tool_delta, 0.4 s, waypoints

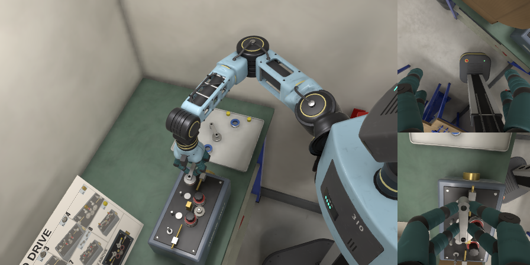R -109 926 522, 0 100 1, 96 0 -29, 10, tips 18 -13 130, 19 13 131, -19 11 130, -19 -12 130. L 27 761 55, 0 100 0, -26 0 97, 112, tips 19 66 131, 19 -66 131, -19 -66 131, -19 66 131. Base. Camera 1978, -8 82 57, 100 10 0

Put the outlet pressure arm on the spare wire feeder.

R471491517501500491490t501521488i500465477m500467478r500534477 L499499500500500500500 B500500500
